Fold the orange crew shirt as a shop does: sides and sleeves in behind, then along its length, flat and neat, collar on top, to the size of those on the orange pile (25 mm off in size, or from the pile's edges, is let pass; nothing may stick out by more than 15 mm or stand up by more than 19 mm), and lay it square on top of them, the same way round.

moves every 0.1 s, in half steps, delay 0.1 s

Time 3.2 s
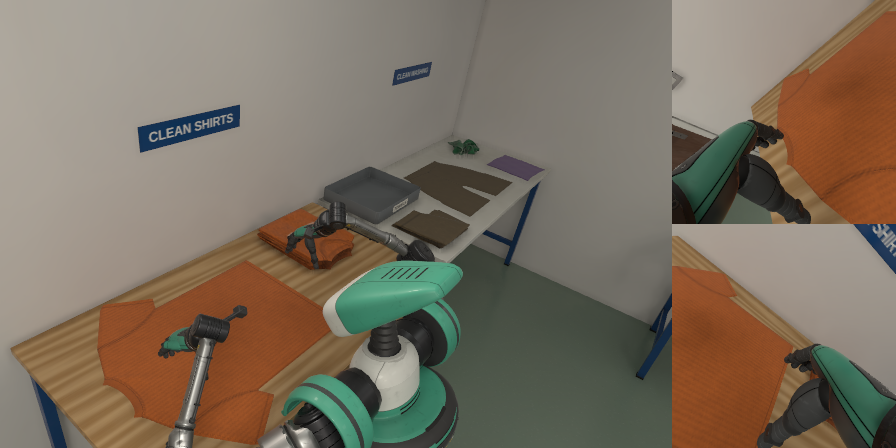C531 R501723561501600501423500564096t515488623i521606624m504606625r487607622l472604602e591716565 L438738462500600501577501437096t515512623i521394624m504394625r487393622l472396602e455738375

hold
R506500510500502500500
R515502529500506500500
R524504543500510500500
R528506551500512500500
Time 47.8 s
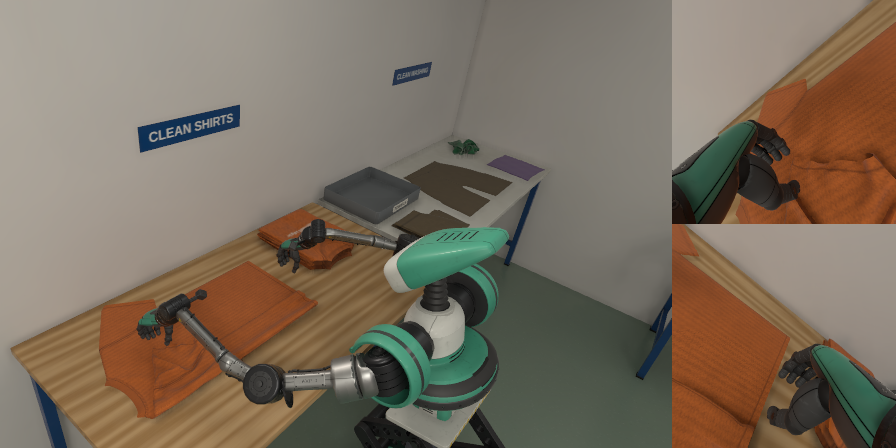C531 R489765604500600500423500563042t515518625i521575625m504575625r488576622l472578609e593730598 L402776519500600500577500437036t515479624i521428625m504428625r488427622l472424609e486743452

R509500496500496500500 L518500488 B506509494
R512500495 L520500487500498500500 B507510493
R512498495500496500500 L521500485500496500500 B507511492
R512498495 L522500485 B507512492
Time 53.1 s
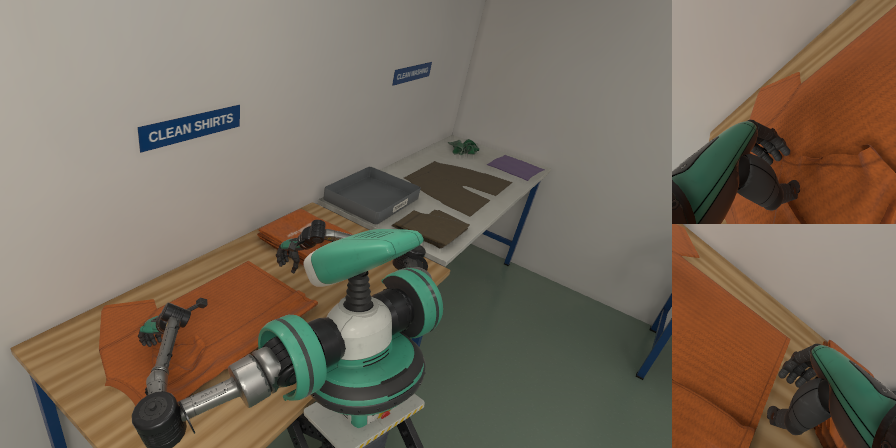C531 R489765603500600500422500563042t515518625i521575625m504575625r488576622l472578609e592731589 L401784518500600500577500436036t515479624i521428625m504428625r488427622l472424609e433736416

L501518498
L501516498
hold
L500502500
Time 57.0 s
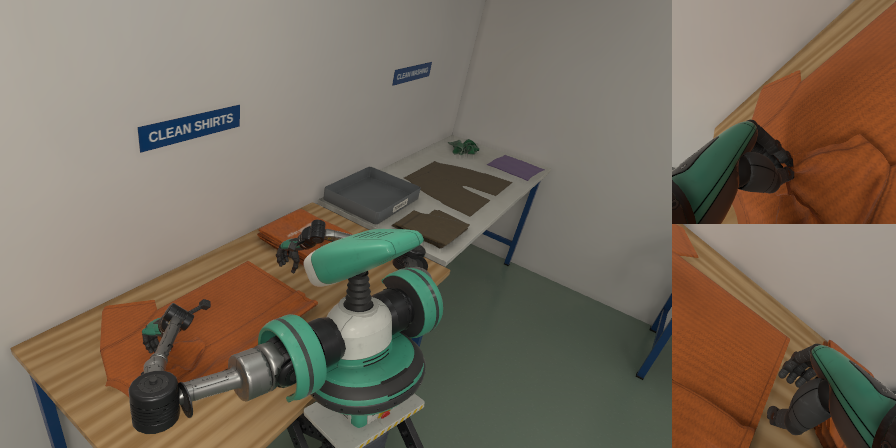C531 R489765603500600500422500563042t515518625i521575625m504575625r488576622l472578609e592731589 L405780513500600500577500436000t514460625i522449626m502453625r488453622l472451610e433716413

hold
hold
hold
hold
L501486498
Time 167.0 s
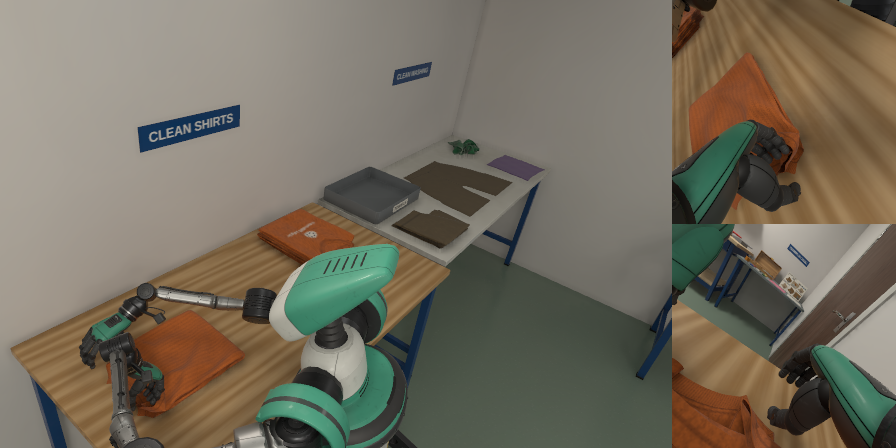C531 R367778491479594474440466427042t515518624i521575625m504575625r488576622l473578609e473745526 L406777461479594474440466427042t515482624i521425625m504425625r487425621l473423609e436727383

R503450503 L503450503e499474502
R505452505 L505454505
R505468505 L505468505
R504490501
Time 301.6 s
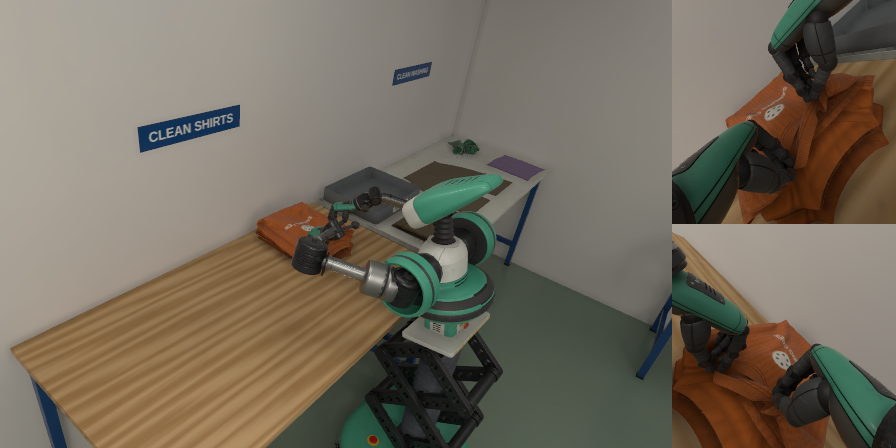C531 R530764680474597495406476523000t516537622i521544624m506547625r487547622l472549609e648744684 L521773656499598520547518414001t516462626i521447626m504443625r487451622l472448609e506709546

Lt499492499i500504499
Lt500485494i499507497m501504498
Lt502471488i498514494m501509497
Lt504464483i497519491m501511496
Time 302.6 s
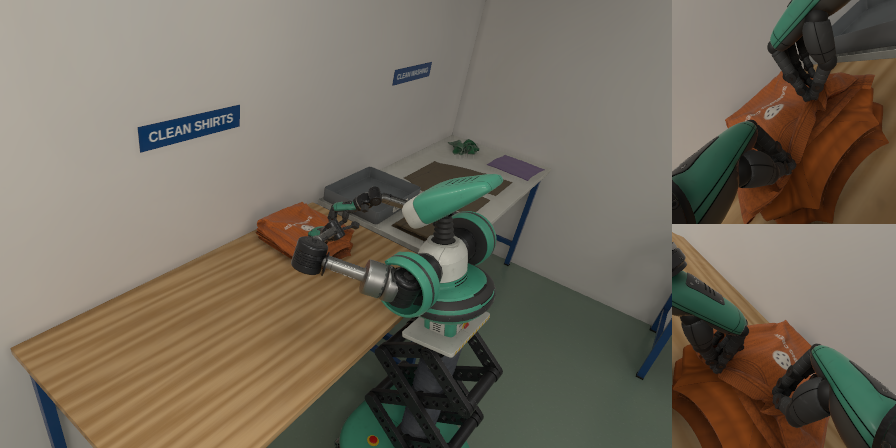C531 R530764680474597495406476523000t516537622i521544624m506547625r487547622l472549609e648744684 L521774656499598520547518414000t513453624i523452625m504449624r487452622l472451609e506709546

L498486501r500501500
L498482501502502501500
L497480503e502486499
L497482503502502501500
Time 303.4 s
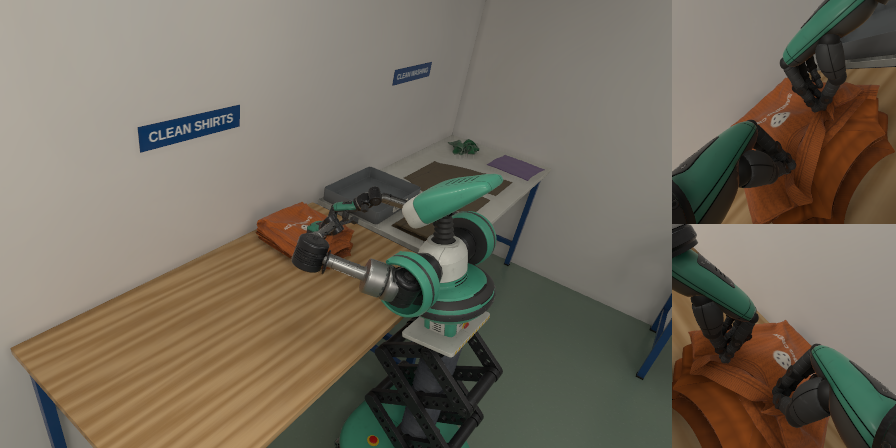C531 R530764680474597495406476523000t516537622i521544624m506547625r487547622l472549609e648743684 L519767658499598521546519413000t513452624i522452625m503449624r487453622l472451609e507706545

L490486508501502502500t502505501i499498501m501499501r500496500l500496500
L490488508
L490492508502502501500t502503500
L492494506t502496498i499501499m500501500
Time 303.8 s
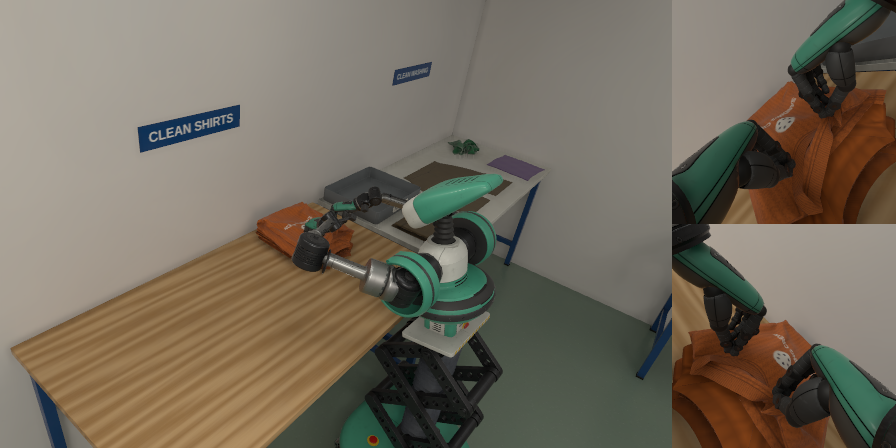C531 R530764680474597495406476523000t516537622i521544624m506547625r487547622l472549609e648743684 L516765659498598522545520413000t513457625i522450625m504448625r487450622l472447609e507705545

Lt503494498i499502499
Lt503496499i499500500m500501500
L500500500t502498499i500498500
Lt502497499
hold
Li501499500
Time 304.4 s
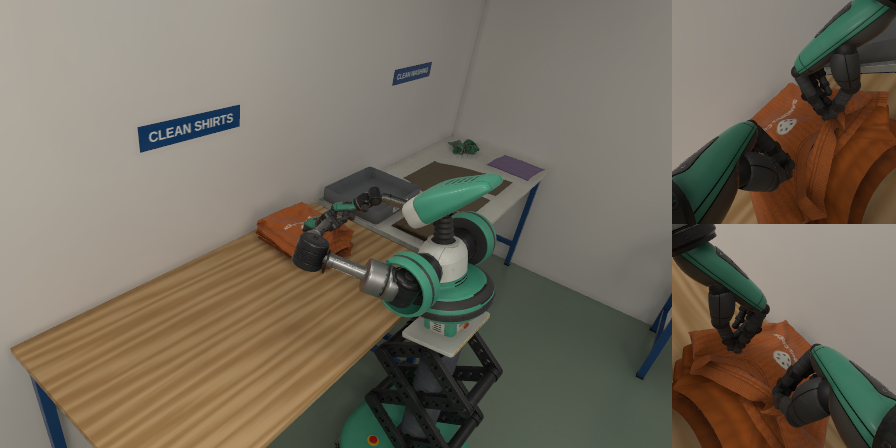C531 R530764680474597495406476523000t516537622i521544624m506547625r487547622l472549609e648743684 L516765660499597522544521413000t512458624i521452625m504449625r487449622l472447609e507705545

R500498500 L501498498501500502500t502499499i501493502m500498500r500498500l500498501
R500494500 L503496495503498503500t502512501i502486503m500489501r500492501l497489502
R498492499 L506494493507498504500t502521500i503471502m500479501r499473501l499477501
R498490501 L508494492509498504500t501529500i500470500m500476500r500470500l501474500
R496490501 L508494492509496506500t500522499m500485499r501479499l502481499
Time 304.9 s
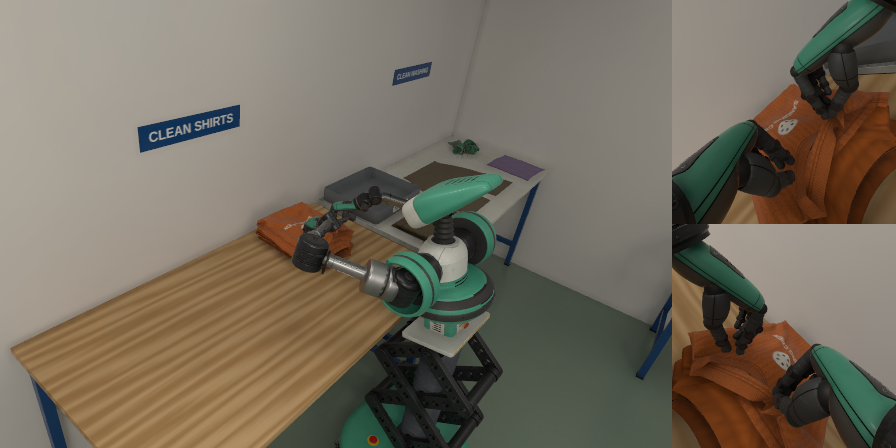C531 R530763680474597495406476523000t516537622i521544624m506547625r487547622l472549609e648743684 L516764660497597525544524414015t514468625i523439628m504438626r487438623l470435611e506706544

R496488501 L511494490509496506500i498489497m500488499r501491499l502489498
R496488501 L513494491511496507500i499496499e498504491
R497488503 L511496490513496507500t501501500
R495488503 L513498489514496510500
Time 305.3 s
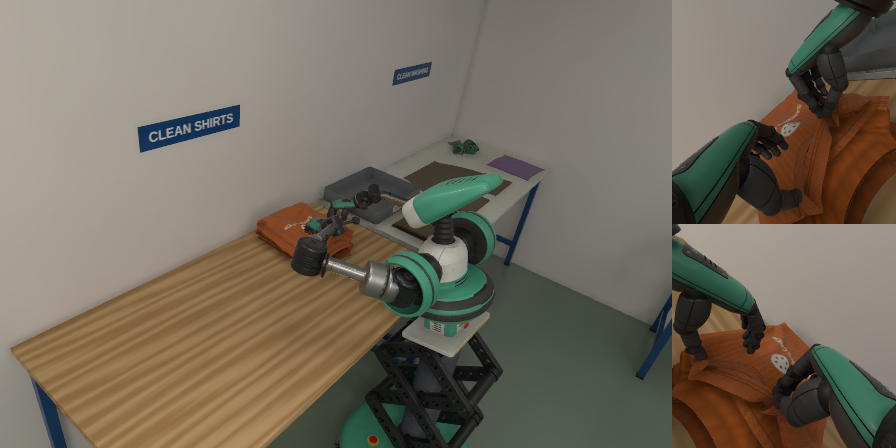C531 R529761680474597495406476523000t516537622i521544624m506547625r487547622l472549609e646743684 L518763658492595531545532417057t514490624i521417625m504419625r488417622l472415609e506707541

R495486505 L513500489514496510500i500501500
R495486505 L513500489514496510500
R495486505 L513502491514496510500
R495488505 L513506491514496510500
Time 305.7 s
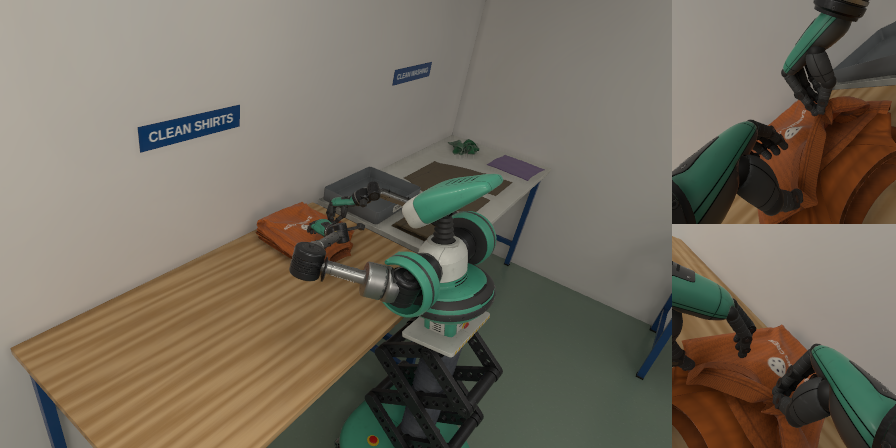C531 R528759681474597495406476523000t516537622i521544624m506547625r487547622l472549609e645742684 L520762656485590541545543422057t515490624i521417626m504417625r488417622l472414609e505710539

R493488504 L512508493514496510500
R493490504 L514508493514496510500e499518504
R493490504 L514508495514496510500
R494490507 L511508497512496509500
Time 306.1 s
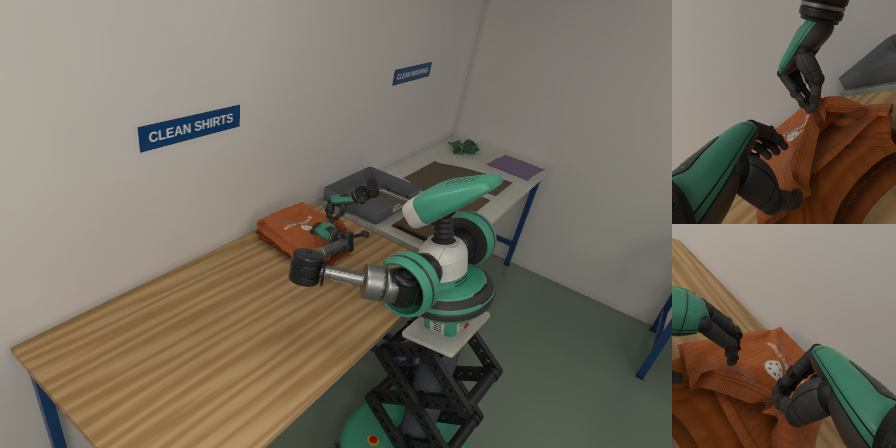C531 R527757682474597495406476523000t516537622i521544624m506547625r487547622l472549609e643741684 L522763655478584549544554428057t515490624i521417626m504417625r488417622l472414609e504715539

R495490505 L511510497510496509500
R495492503 L511510497509498506500
R495494503 L509510496507498506500
R497496503 L505506497505498505500
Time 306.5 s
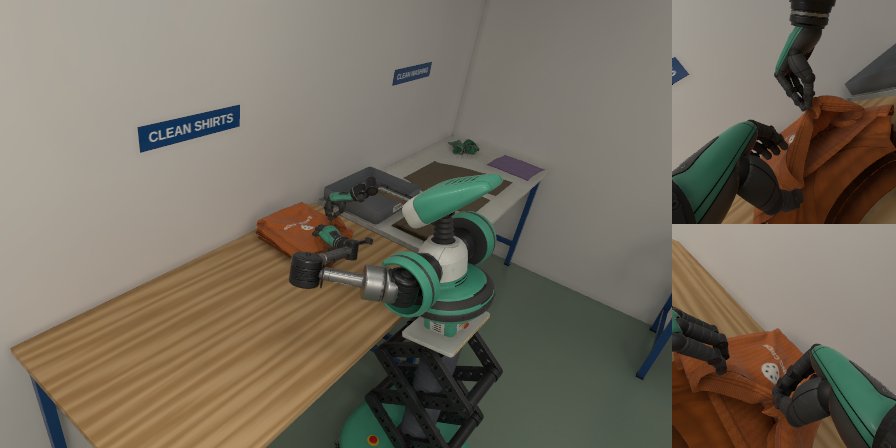C531 R525755683474597495406476523000t516537622i521544624m506547625r487547622l472549609e641740684 L524764655472579555542562434057t515490624i521417626m504417625r488417622l472414609e504719540

L504504499
L502500501502500501500
hold
hold
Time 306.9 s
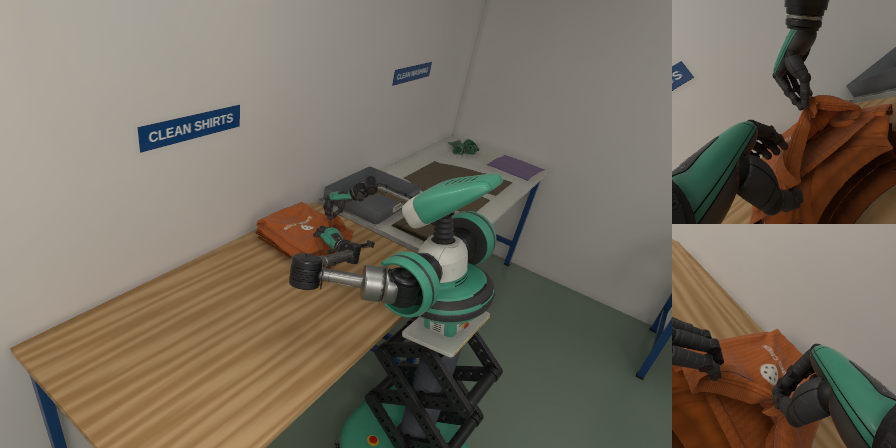C531 R525754684474597495406476523000t516537622i521544624m506547625r487547622l472549609e641740684 L525765655470577557541564436057t515490624i521417626m504417625r488417622l472414609e505721541

hold
L503498503502498501500t500502500i500498500m500498500r500498500l500498500
L506496508t500507500i500492500m500492500r500492500l500493499
L508496510503498503500t500513500i500487500m500487500r500487500l500489497
L507496512503498503500t500513500i500487500m500487500r500487499l500490496
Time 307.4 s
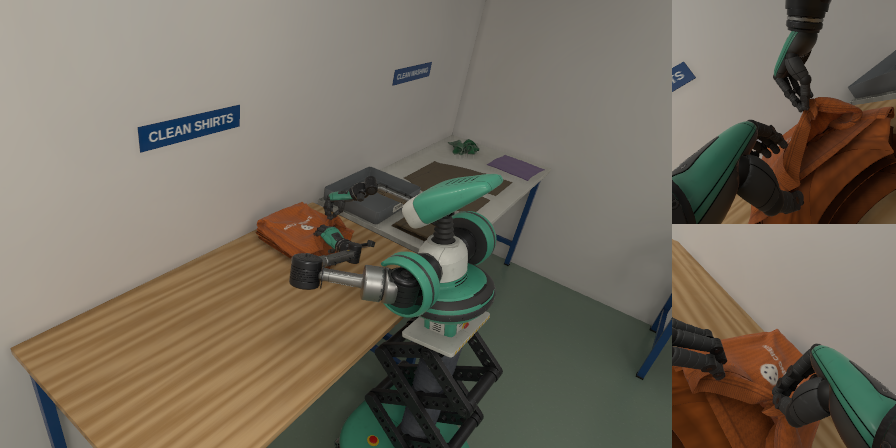C531 R525754684474597495406476523000t516537622i521544624m506547625r487547622l472549609e641740684 L526765656469576557542565437067t515494624i521412626m504412625r488412622l472409608e505721542

L507496512503498503500
L507494514503496503500
L507496514503496503500r500499500
L505496514503496503500e506498524
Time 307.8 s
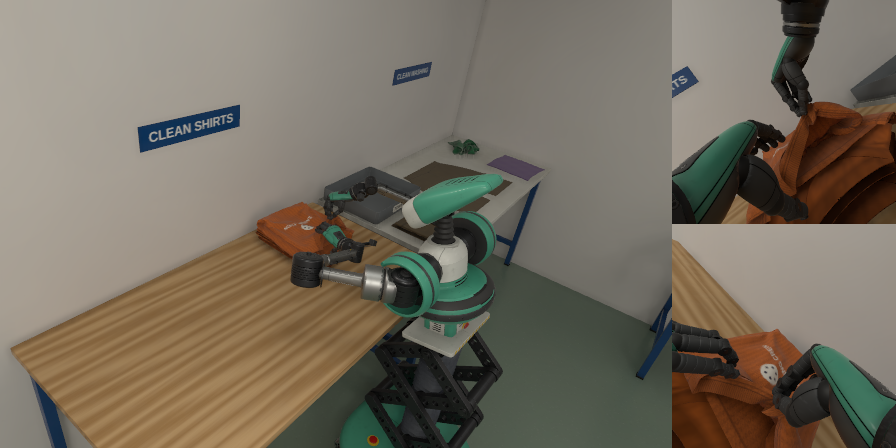C531 R525754684474597495406476523000t516537622i521544624m506547625r487547622l472549609e641740684 L527764658466574559542567439088t515505624i521401626m504402625r487401621l473404606e505722546

L503496513503496503500
L500494515505496503500
L498496516505496503500
L493496519505494503500
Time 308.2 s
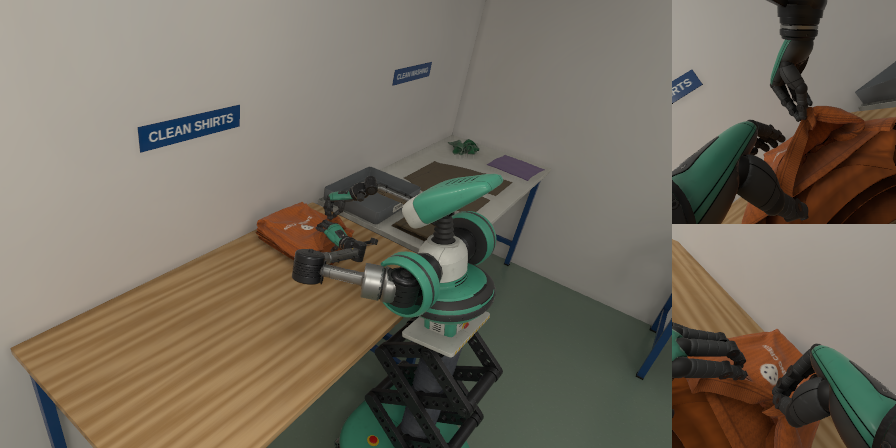C531 R525754684474597495406476523000t516537622i521544624m506547625r487547622l472549609e641740684 L527763661463571560542570442089t515505624i521401626m504402625r487401621l473404606e506722550

L491498520505494503500
L489498520503494503500
L485498519503496503500
L483498516
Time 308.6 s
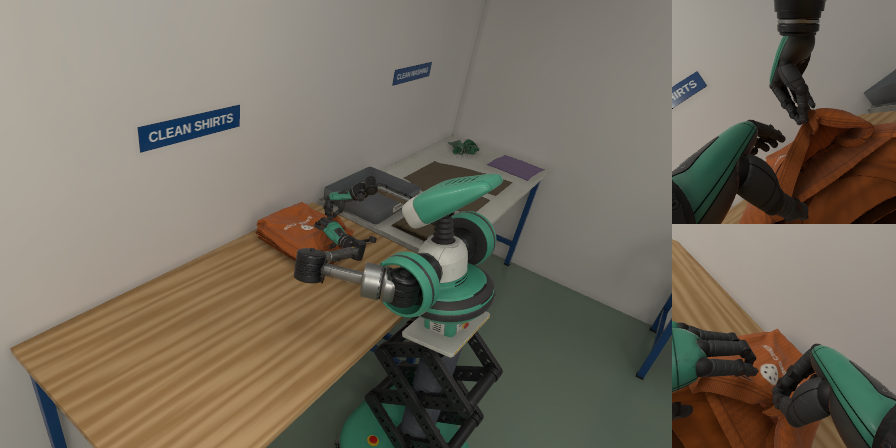C531 R525754684474597495406476523000t516537622i521544624m506547625r487547622l472549609e641740684 L525763665459569560543572446089t515505624i521401626m504402625r487401621l473404606e508724554

L482500514
L482500514e501494504
Re503494503 L482500512
L484498512
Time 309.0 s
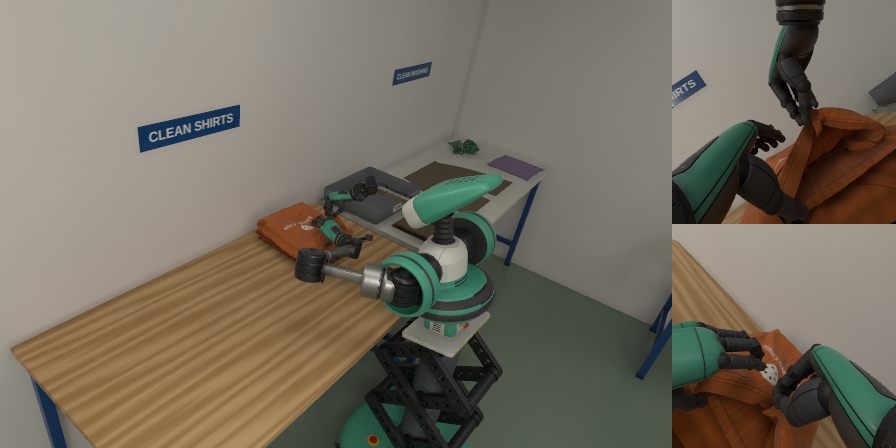C531 R525755683474597495406476523000t516537622i521544624m506547625r487547622l472549609e641740684 L521763669459568560543573447089t515505624i521401626m504402625r487401621l473404606e508724555

L485498511
L487498509
L487500509
L487500509
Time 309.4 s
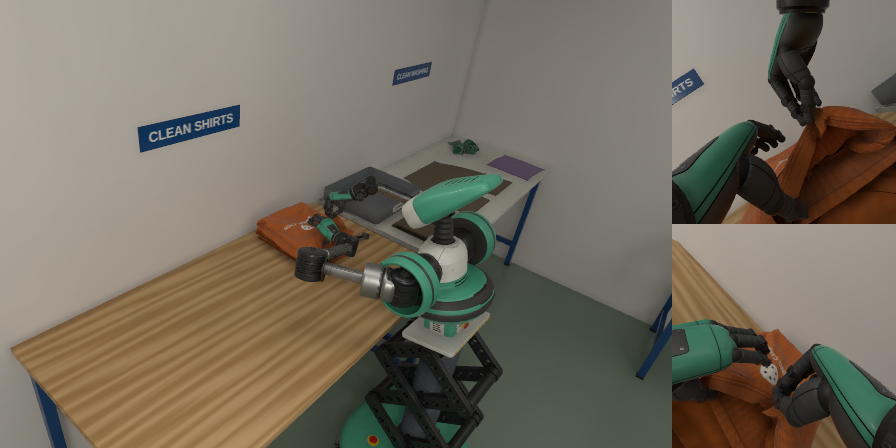C531 R525754684474597495406476523000t516537622i521544624m506547625r487547622l472549609e641740685 L518763671459568560543573447089t515505624i521401626m504402625r487401621l473404606e508724555

hold
hold
hold
L498500499t500496500i500502500m500503500r500503500l500503501
L496502501t500494500i500504500m500505500r500505500l500505502
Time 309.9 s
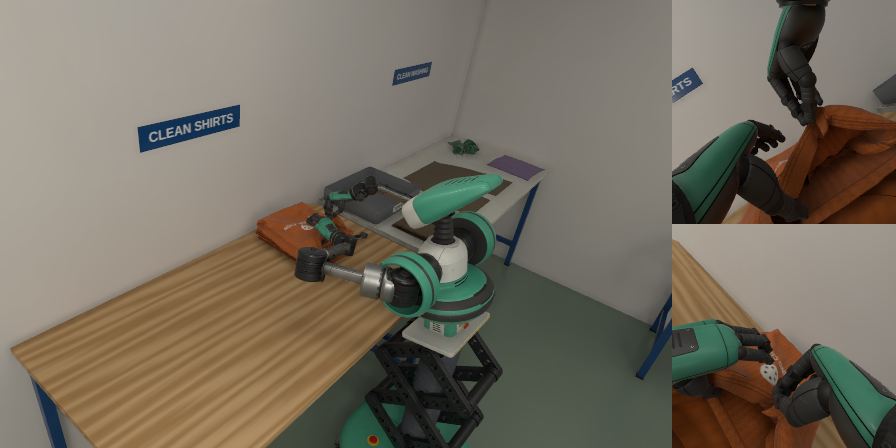C531 R525754684474597495406476523000t516537622i521544624m506547625r487547622l472549609e641740685 L517763672459568561543573447088t515505624i521401626m504402625r487401621l473404606e508724556

L496504501m500505500r500505500l499506502
L498504501t500495500i500504500m500505500r500506500l499505501
L498504499t500494500i500504500m500505500r500506500l499503500
L498504499i500504500m500505500r500505500l499500499
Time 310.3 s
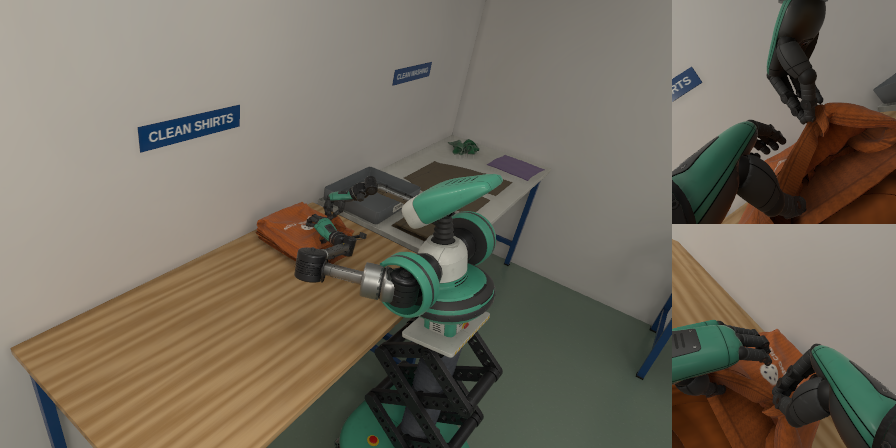C531 R525755684474597495406476523000t516537622i521544624m506547625r487547622l472549609e641740685 L516763672459568561543573447075t515498624i521407626m504408625r488408621l473416610e508724556

L496502499t500495500i500504500m500505500r500505500l499498498
L496502499t500495500i500504500m500505500r500505500l499497498
L496502499t500495500i500504500m500505500r500505500
L498504499t500495500i500504500m500505500r500505500l500503499
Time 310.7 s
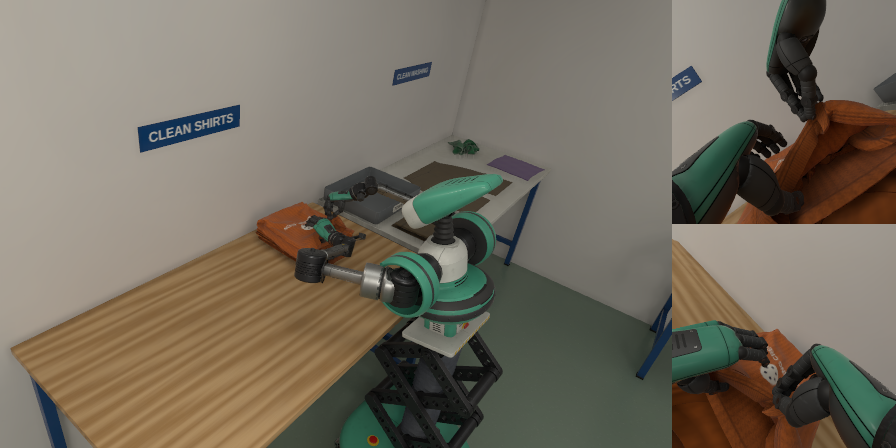C531 R525754684474597495406476523000t516537622i521544624m506547625r487547622l472549609e641740685 L516764672459568561543573447063t515491624i521412626m504414625r488415621l472415609e508725555

L498504499t500495500i500504500m500505500r500505500l500505500
Lt500496500i500504500m500505500r500505500l500506500
L499502498t500496500i500504500m500505500r500505500l500506500
L499502498t500496500i500504500m500505500r500505500l500506500e501494502
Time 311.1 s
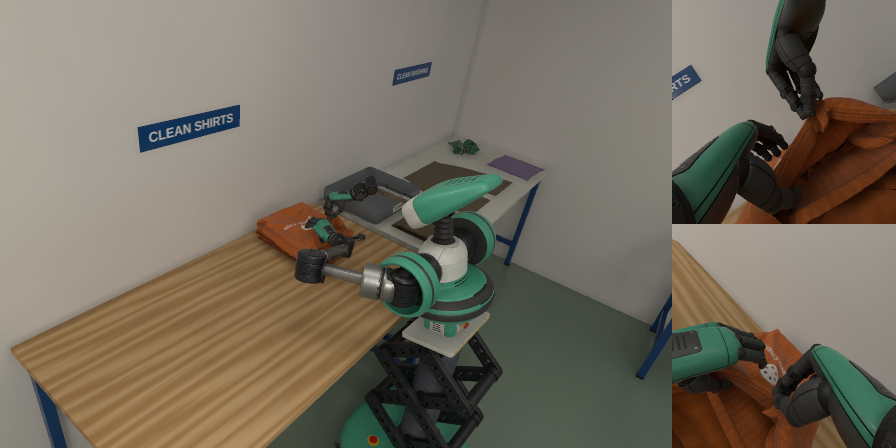C531 R525754684474597495406476523000t516537622i521544624m506547625r487547622l472549609e641740685 L515765672459568561543573447052t515486624i521417626m504421625r488421621l472421609e508725555

L499502498t500496500i500505500m500505500r500505500l500506500
L499500498t500496500i500505500m500505500r500505500l500506500
Lt500496500i500505500m500505500r500505500l500505500
L499500498t500496500i500506500m500505500r500505500l500505500
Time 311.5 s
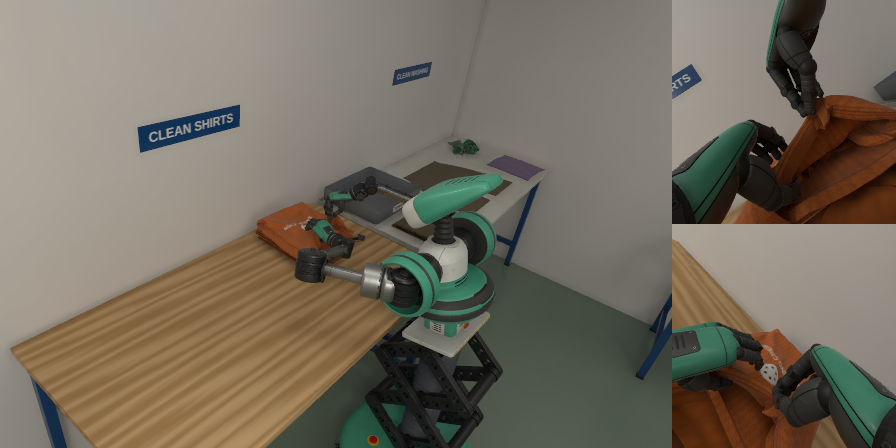C531 R525755684474597495406476523000t516537622i521544624m506547625r487547622l472549609e641739685 L515766671459568561543573447041t515481624i521423626m504427625r488427621l472429609e508725555

R500498500 L499500496t500496500i500506500m500505500r500505500l500505500
L499500496t500496500i500506500m500505500r500505500l500505500
L499500496t500496500i500506500m500505500r500505500l500505500
L499500496t500496500i500506500m500505500r500505500l500505500
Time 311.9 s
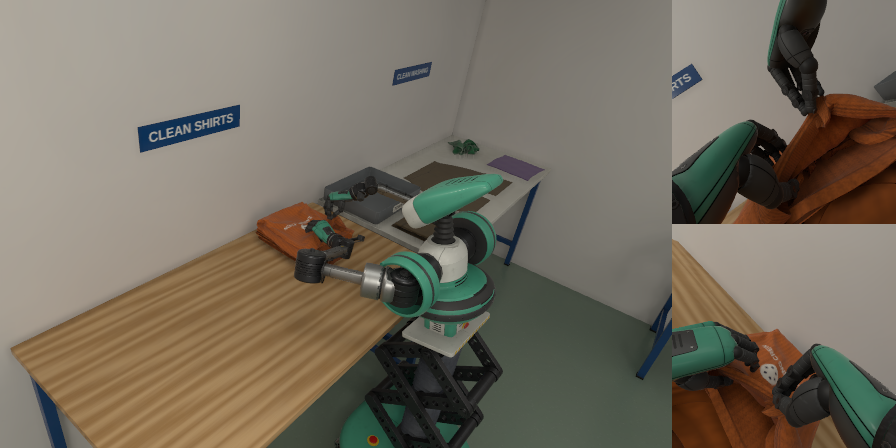C531 R525754684474597495406476523000t516537622i521544624m506547625r487547622l472549609e641739685 L515766671459568561543573447030t515477624i521430626m504434625r488434621l472435609e508725555

L499500496t500495500i500506500m500505500r500505500l500505500
L502500494t500495500i500506500m500505500r500505500l500505500
L502498494t500495500i500506500m500505500r500505500l500505500
Lt500495500i500507500m500505500r500505500l500505500
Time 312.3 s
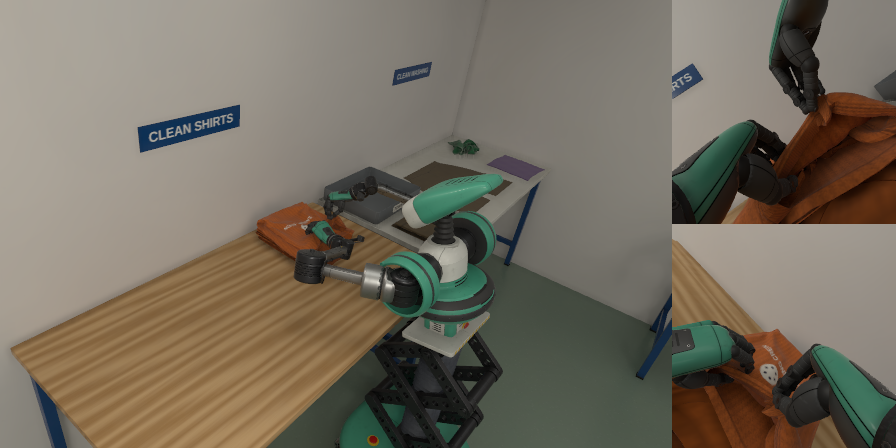C531 R525754684474597495406476523000t516537622i521544624m506547625r487547622l472549609e641739685 L515766670459568561543573447017t515471624i521438626m504440625r488440621l472441609e508725554

L501498496t500495500i500507500m500505500r500505500l501505500
L501498496t500495500i500507499m500505500r500505500l501505500
L502500494t500495500i500507499m500505500r500505500l500505500
Lt500495500i500506499m500505500r500505500l500504500
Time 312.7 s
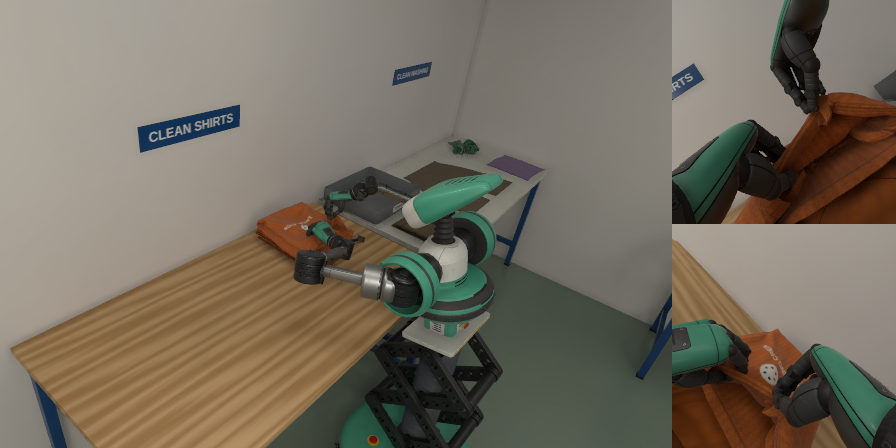C531 R525754684474597495406476523000t516537622i521544624m506547625r487547622l472549609e641739685 L515766669459568561543573447004t515465625i521446626m504446626r488446622l473448609e507725553

L501502496t500495500i500505500m500505500r500505500
Lt500494500i500505499m500505500r500504500
Lt500492499r500503500
Lt500493499m500502499
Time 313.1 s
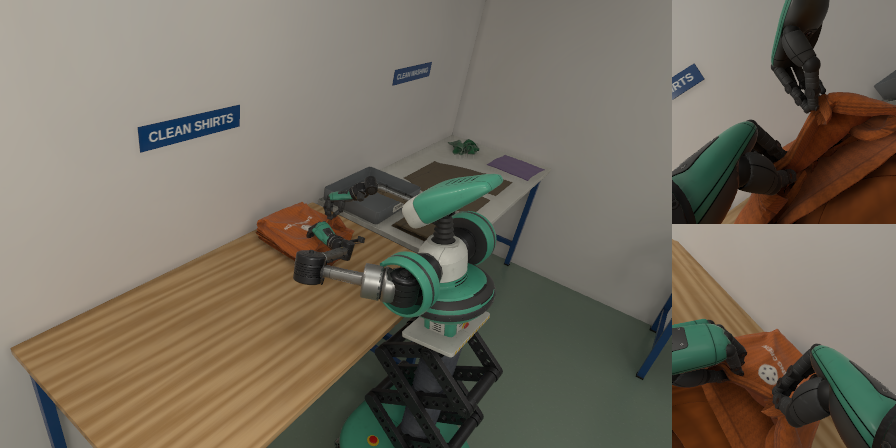C531 R525754684474597495406476523000t516537622i521544624m506547625r487547622l472549609e641739685 L515766669459568561543573447000t515464626i522449626m504451626r488452622l472451609e507725553

Lt501482494i498510496m500505497
Lt502471488i497517493m501508495
Lt504464482i497521490m501510494
hold
Lt503466483m500511494
hold
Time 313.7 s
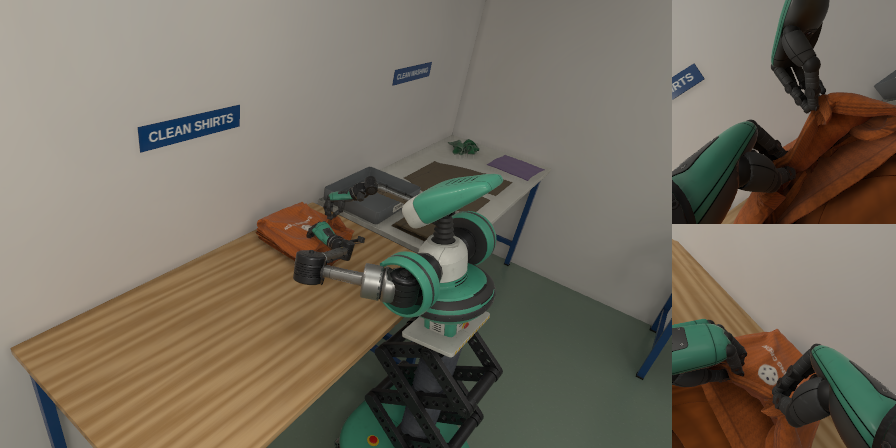C531 R525754684474597495406476523000t516537622i521545624m506547625r487547622l472549609e641739685 L515766669459568561543573447000t516460625i522448626m505451626r488453622l472451609e507725553

R500498500 L500498500
R497496503 L498492499498500499500
R495494505 L496484501499502498500
R492494506 L493478502499504498500
R492494508 L493476504497506497500
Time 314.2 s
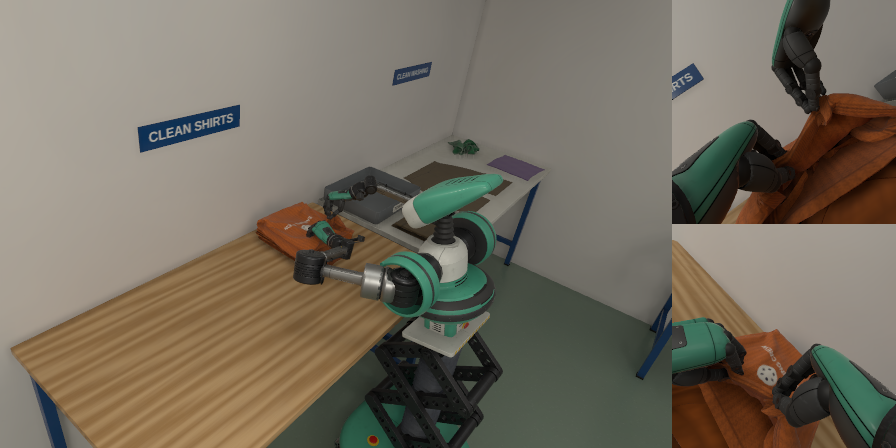C531 R524754684474597495406476523000t516537622i521545624m506547625r487547622l472549609e640739685 L514765669459569560543572446000t516460625i522448626m505451626r488453622l472451609e507724552

R491494510 L490476506495506497500
R489492510 L488476507495506495500e498476493
R489492510 L486474507495506495500e498474491
R487492511 L483472508495506495500e498474491
